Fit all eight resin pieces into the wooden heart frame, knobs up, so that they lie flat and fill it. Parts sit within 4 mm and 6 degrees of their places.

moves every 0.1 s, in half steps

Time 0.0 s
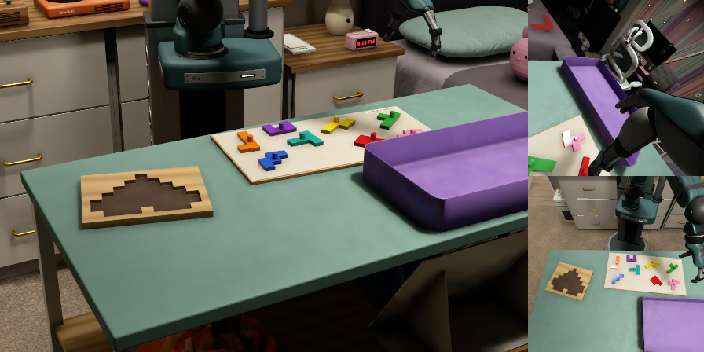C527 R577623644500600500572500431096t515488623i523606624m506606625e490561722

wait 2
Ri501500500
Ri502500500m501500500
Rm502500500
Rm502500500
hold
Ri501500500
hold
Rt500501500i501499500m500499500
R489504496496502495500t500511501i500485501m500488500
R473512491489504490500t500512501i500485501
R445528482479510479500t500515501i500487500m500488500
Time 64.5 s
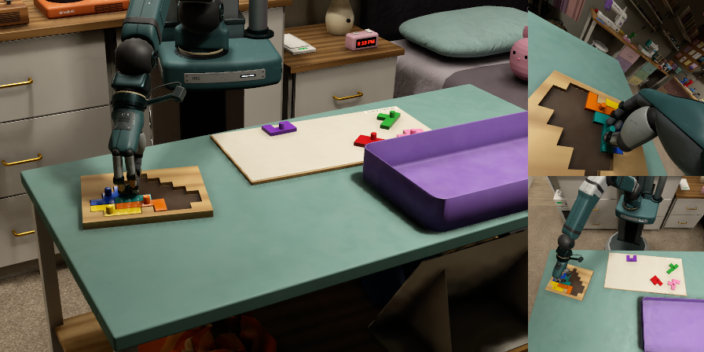C527 R443671575503600495481496402015t515531624i524560625m507562625e453581685

Rt500497500i499507500m500504500
hold
hold
hold
R500494500i500499500
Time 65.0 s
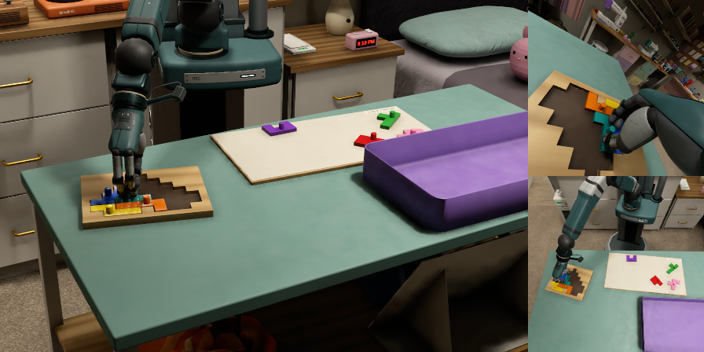C527 R443671575503600495481496402021t515529624i523565625m507565625e453581685

R500482500
R506466504498498501500
R519456511496496500500
R543460524489494501500
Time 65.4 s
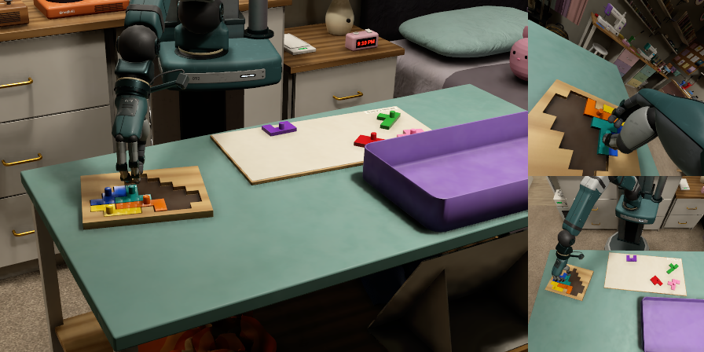C527 R445664577503600493483494402020t515529624i523564625m507565625e454578688

R573474540479488503500
R598490555473482504500
R613498563469480504500
R621502566470478501500
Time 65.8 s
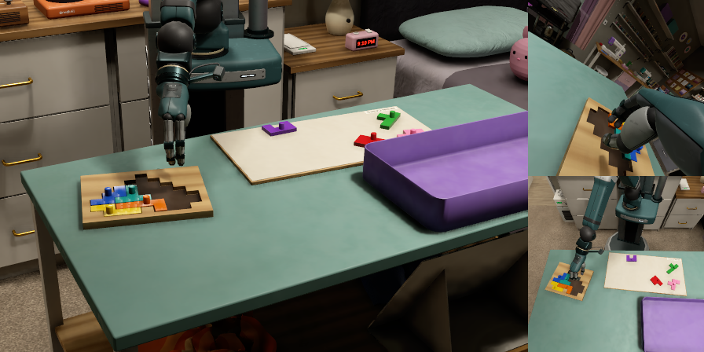C527 R463662586502597475494476403020t515529624i523564625m507565625e461567700

R625502566478476500500
R627502565487476500500
R626502563494474501500
R626500563498474501500
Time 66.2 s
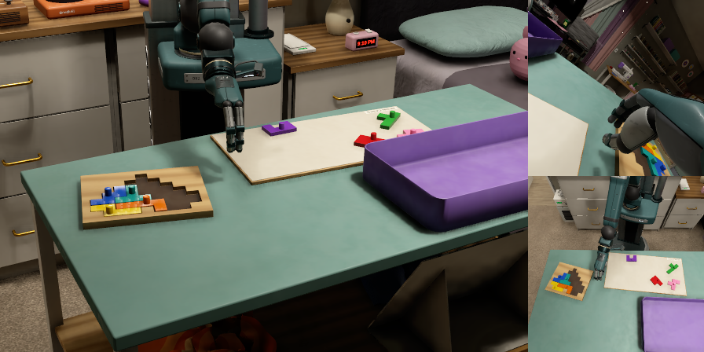C527 R491662602508593464513463408020t515529624i523564625m507565625e468562708

R628500563502474499500
R630500562503472501500
R630500562503472501500
R628500563506472504500
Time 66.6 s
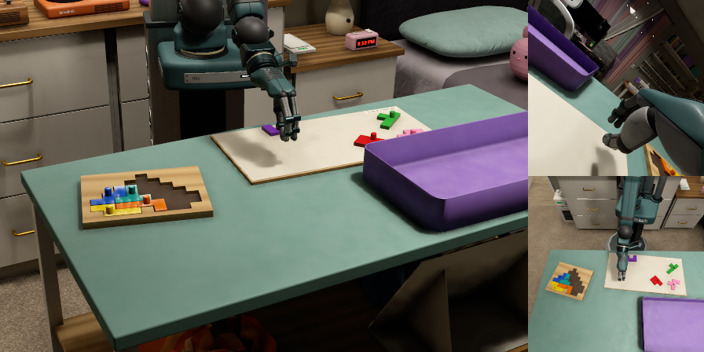C527 R514662614513593467529464411020t515529624i523564625m507565625e475560714

R629498560512470506500
R631498559520470510500
R632498558528472516500
R630498557530472517500
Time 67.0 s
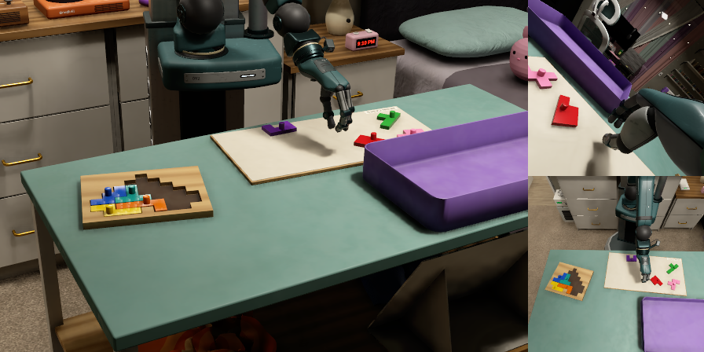C527 R540661627511598482550479416020t515529624i523564625m507565625e481560717

R619498554528474517500
R599498543523480516500
R568498530514486511500
R537500518508492507500
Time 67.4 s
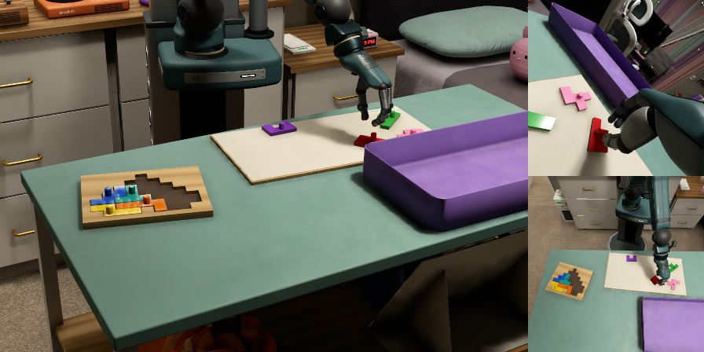C527 R560661637500600499564499423020t515529624i523564625m507565625e490563716

R516500510
R506500504
hold
hold
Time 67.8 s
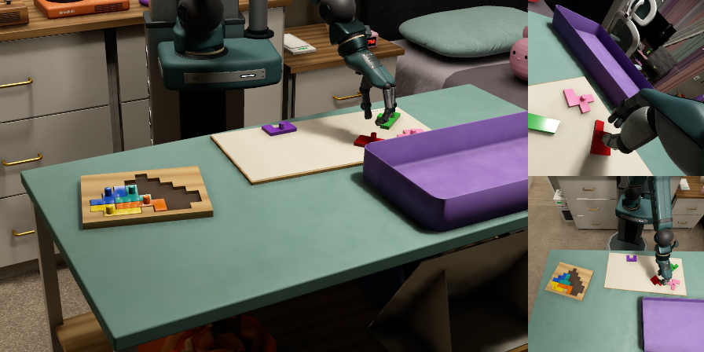C527 R561661638500600500565500424020t515529624i523564625m507565625e491564715

R500518500
R500534500
R502538499
R500532500500502500500t500503500i500497500m500497500
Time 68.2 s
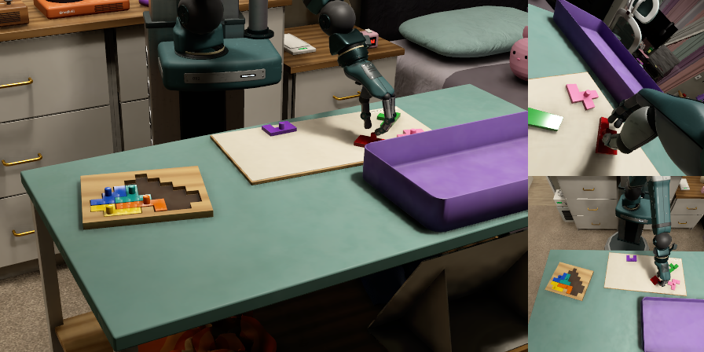C527 R561668638500600500565500424020t515529624i523564625m507565625e492565713

R500522500i500498500m500499500
R499514498t500504500i500496500m500496500
R500508500500500500500t500504500i500495500m500496500
Ri500495500m500496500
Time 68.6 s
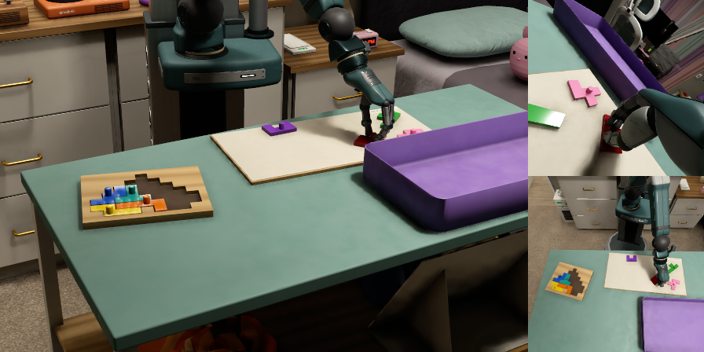C527 R561670637500600500564500423013t515533624i523560626m507561625e493567712

Rt500504500i500495500m500496500
Rt500504500i500495500m500496500
Rt500504500i500495500m500495500
Rt500501500m499500500
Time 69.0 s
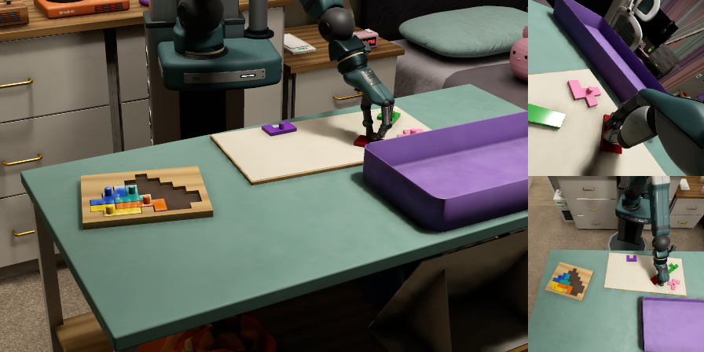C527 R561670638500600500564500423006t515535625i524555626m507557626e493567712

Rt500505498i500498499m499499499
Rt501509497i499497498m499497498
Rt501507498i499498499m500497499
R500496500m500496499
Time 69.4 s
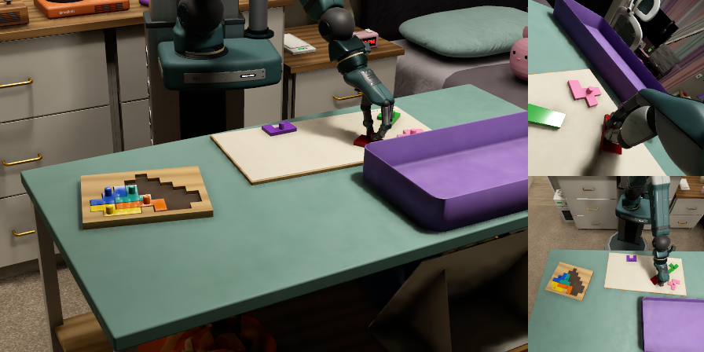C527 R561670638500600500564500423004t515537624i524555626m506558625e493567712

R500484500
R497468499t500505499i499497499
R488450494499494507500
R477438489498486514500
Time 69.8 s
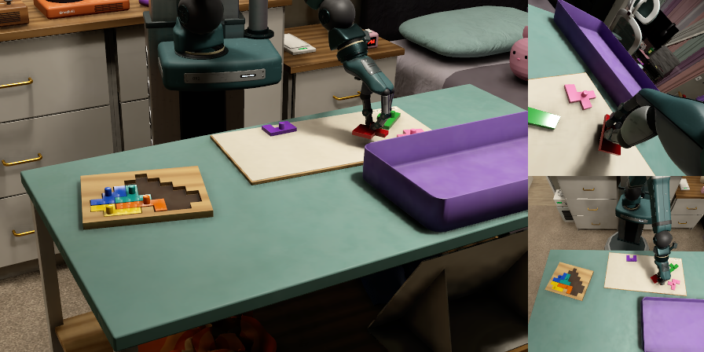C527 R560664637498600500566501424004t515537624i523554626m506557626e491565714

R456448481498474528500t500506498
R433466472499462538500i500497499
R418486464502452546500
R410496461505446547500t500507498i499496499m500496498
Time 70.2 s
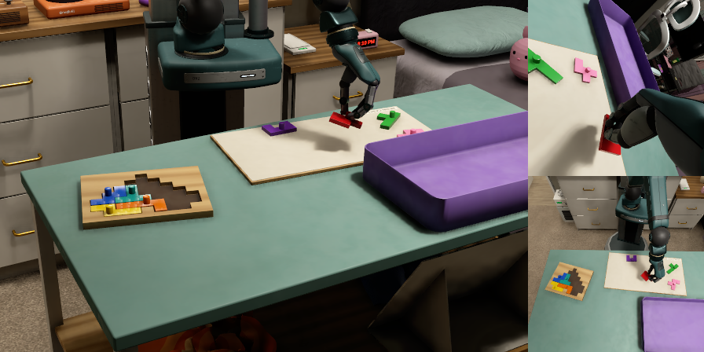C527 R547656632474596495580519444004t515537624i524554626m506557626e488564713

R405502459508442545500
R403504460511440541500
R404506462513440536500i499496498
R409508464517444530500
